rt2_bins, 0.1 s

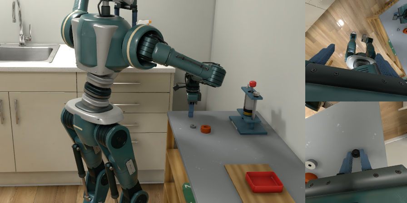R 445 -171 835, 0 0 -100, 74 68 0, 21. L 259 126 1270, 0 0 -100, 0 -100 0, 110. Base. Camera -1093 -1340 1626, 68 64 -36, 69 -72 4

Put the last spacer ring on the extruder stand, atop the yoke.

0 128 128 128 128 128 128 254 128 128 128 128 128 128 0 128 128 128
